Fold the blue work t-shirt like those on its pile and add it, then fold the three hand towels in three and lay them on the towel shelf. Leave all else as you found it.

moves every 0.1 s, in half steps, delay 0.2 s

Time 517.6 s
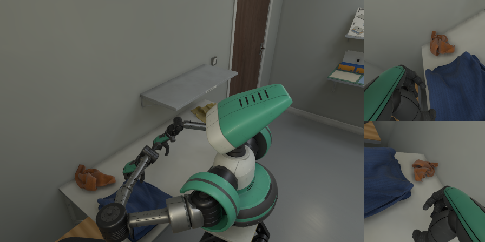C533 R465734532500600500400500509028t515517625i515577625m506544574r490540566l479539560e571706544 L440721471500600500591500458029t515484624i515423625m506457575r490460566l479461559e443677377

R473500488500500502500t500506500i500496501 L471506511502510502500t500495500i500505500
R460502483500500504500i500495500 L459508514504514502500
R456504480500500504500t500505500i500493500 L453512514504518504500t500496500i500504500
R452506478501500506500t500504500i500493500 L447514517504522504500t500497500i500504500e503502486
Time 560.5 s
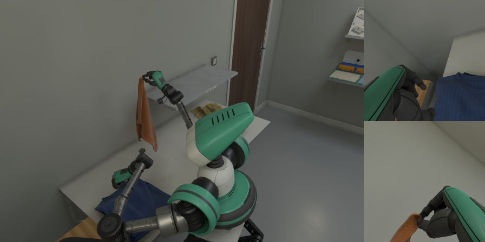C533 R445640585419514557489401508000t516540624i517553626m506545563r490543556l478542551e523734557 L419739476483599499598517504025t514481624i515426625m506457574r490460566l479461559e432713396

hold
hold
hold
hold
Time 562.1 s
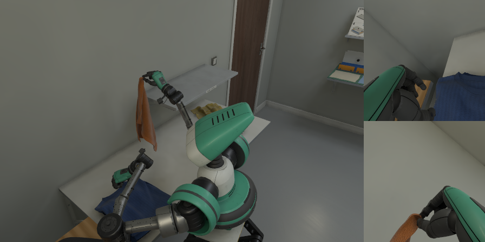C533 R445640585419514557489401508000t516540624i517553626m506545563r490543556l478542551e523734557 L419739476483599499598517504025t514481624i515426625m506457574r490460566l479461559e432713396

hold
hold
hold
hold
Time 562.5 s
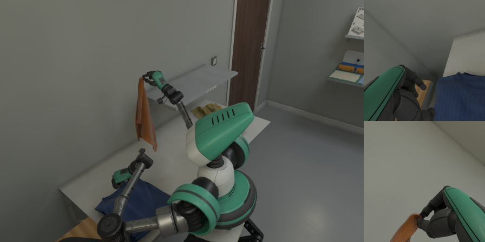C533 R445640585419514557489401508000t516540624i517553626m506545563r490543556l478542551e523734557 L419739476483599499598517504025t514481624i515426625m506457574r490460566l479461559e432713396

hold
hold
hold
hold
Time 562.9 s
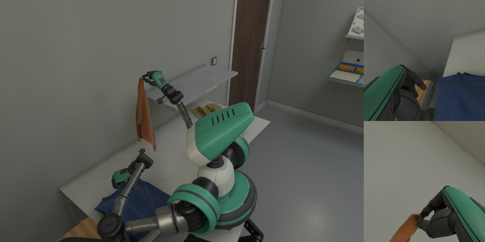C533 R445640585419514557489401508000t516540624i517553626m506545563r490543556l478542551e523734557 L419739476483599499598517504025t514481624i515426625m506457574r490460566l479461559e432713396

hold
hold
hold
hold
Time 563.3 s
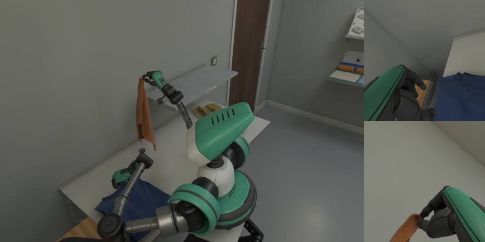C533 R445640585419514557489401508000t516540624i517553626m506545563r490543556l478542551e523734557 L419739476483599499598517504025t514481624i515426625m506457574r490460566l479461559e432713396

hold
hold
hold
hold
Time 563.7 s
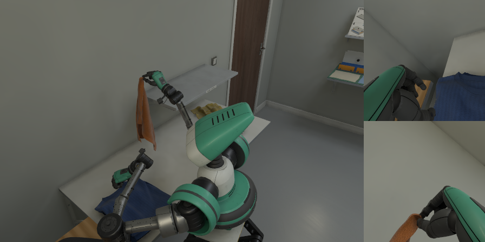C533 R445640585419514557489401508000t516540624i517553626m506545563r490543556l478542551e523734557 L419739476483599499598517504025t514481624i515426625m506457574r490460566l479461559e432713396

hold
hold
hold
hold
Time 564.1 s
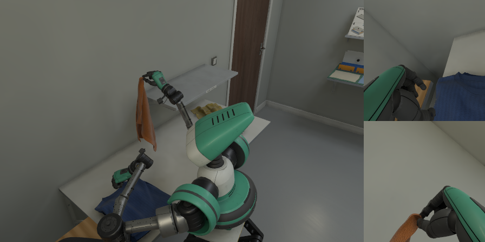C533 R445640585419514557489401508000t516540624i517553626m506545563r490543556l478542551e523734557 L419739476483599499598517504025t514481624i515426625m506457574r490460566l479461559e432713396

hold
hold
B497499499
B487497494
B472494488
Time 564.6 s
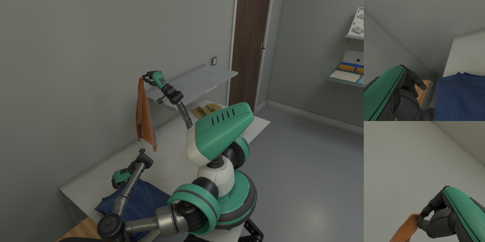C533 R445640585419514557489401508000t516540624i517553626m506545563r490543556l478542551e523734557 L419739476483599499598517504025t514481624i515426625m506457574r490460566l479461559e433713396

B458490483
B447488479
B441487476
B439487475
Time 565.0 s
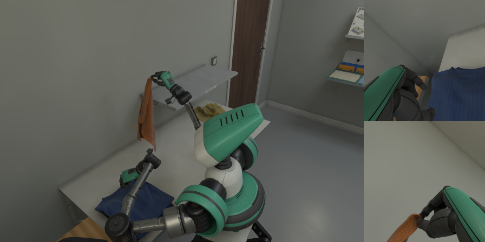C533 R461640586421514560489401509000t516540624i517553626m506545563r490543556l478542551e536734555 L432740478483599500599517501025t514481624i515426625m506457574r490460566l479461559e441713397

B442487476
B449488478
B459491482
B472493488
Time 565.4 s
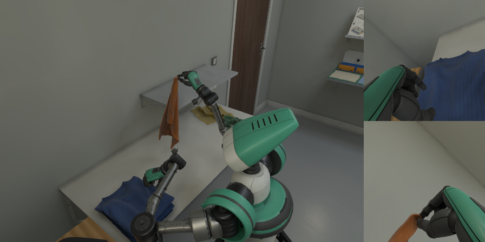C533 R497640583425514565490401509000t516540624i517553626m506545563r490543556l478542551e568734548 L460739478483598501598517494025t514481624i515426625m506457574r490460566l479461559e462713397

B486497495
hold
hold
hold
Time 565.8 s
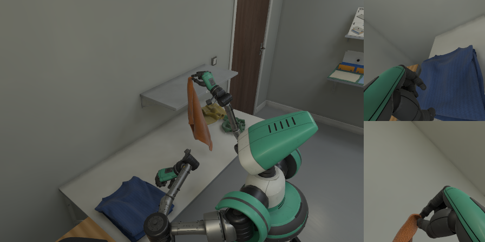C533 R513639581427513567491401509000t516540624i517553626m506545563r490543556l478542551e585734543 L472738477482598502598518491025t514481624i515426625m506457574r490460566l479461559e473713396

hold
hold
hold
hold
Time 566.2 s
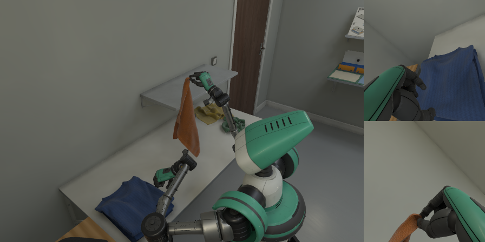C533 R510640582427514567490401510000t516540624i517553626m506545563r490543556l478542551e584734543 L470739477483599502598517491025t514481624i515426625m506457574r490460566l479461559e472713396

hold
hold
hold
hold
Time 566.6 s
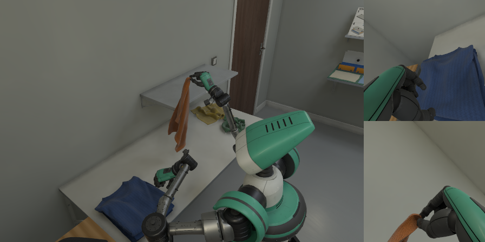C533 R510640582427514567490401510000t516540624i517553626m506545563r490543556l478542551e584734543 L470739477483599502598517491025t514481624i515426625m506457574r490460566l479461559e473713396

hold
hold
hold
hold
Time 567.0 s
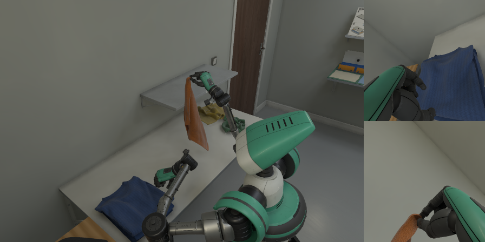C533 R511640582427514567490401510000t516540624i517553626m506545563r490543556l478542551e584734543 L471739477483599502598517491025t514481624i515426625m506457574r490460566l479461559e473713396

hold
hold
hold
hold
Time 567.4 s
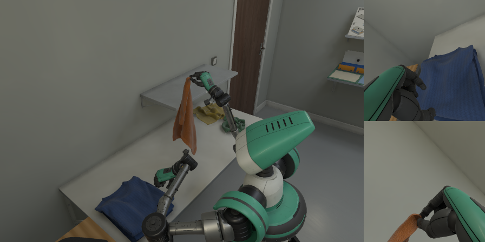C533 R511640582427514567490401510000t516540624i517553626m506545563r490543556l478542551e584734543 L471739477483599502598517491025t514481624i515426625m506457574r490460566l479461559e473713396

hold
hold
hold
hold
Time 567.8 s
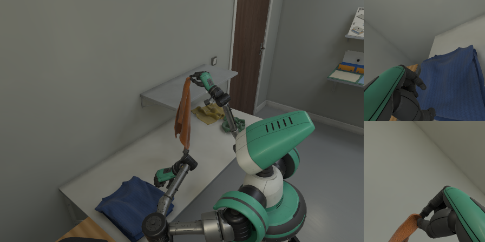C533 R510640582427514567490401510000t516540624i517553626m506545563r490543556l478542551e584734543 L471739477483599502598517491025t514481624i515426625m506457574r490460566l479461559e473713396

hold
hold
hold
hold
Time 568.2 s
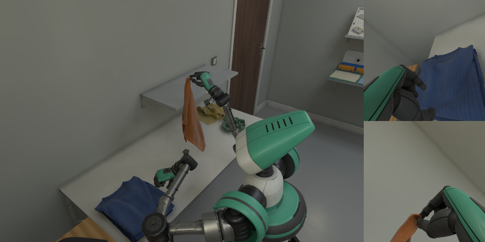C533 R511640582427514567490401510000t516540624i517553626m506545563r490543556l478542551e584734543 L471739477483599502598517491025t514481624i515426625m506457574r490460566l479461559e473713396

hold
hold
hold
hold
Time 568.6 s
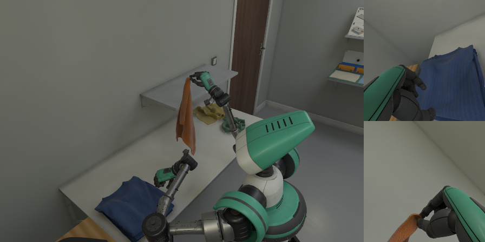C533 R511640582427514567490401510000t516540624i517553626m506545563r490543556l478542551e584734543 L471739477483599502598517491025t514481624i515426625m506457574r490460566l479461559e473713396

hold
hold
hold
hold
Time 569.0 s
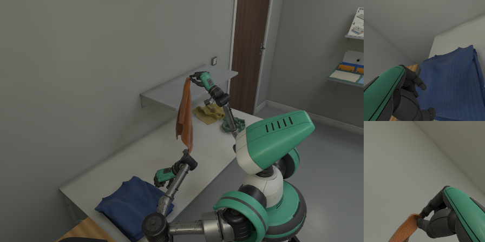C533 R511640582427514567490401510000t516540624i517553626m506545563r490543556l478542551e584734543 L471739477483599502598517491025t514481624i515426625m506457574r490460566l479461559e473713396

hold
hold
hold
hold
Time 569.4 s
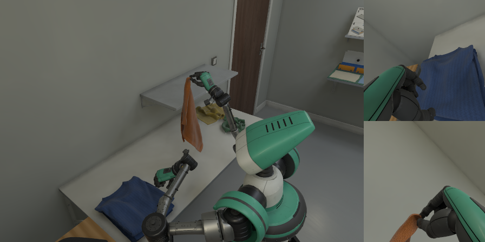C533 R511640582427514567490401510000t516540624i517553626m506545563r490543556l478542551e584734543 L471739477483599502598517491025t514481624i515426625m506457574r490460566l479461559e473713396

hold
hold
hold
hold
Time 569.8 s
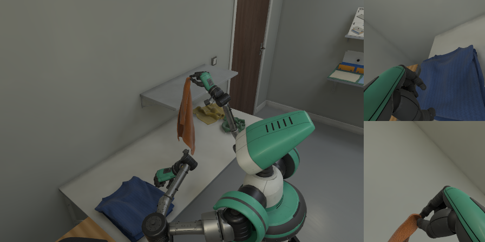C533 R511640582427514567490401510000t516540624i517553626m506545563r490543556l478542551e584734543 L471739477483599502598517491025t514481624i515426625m506457574r490460566l479461559e473713396

hold
hold
hold
hold
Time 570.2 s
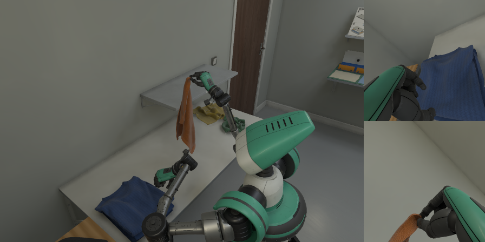C533 R511640582427514567490401510000t516540624i517553626m506545563r490543556l478542551e584734543 L471739477483599502598517491025t514481624i515426625m506457574r490460566l479461559e473713396

hold
hold
hold
hold
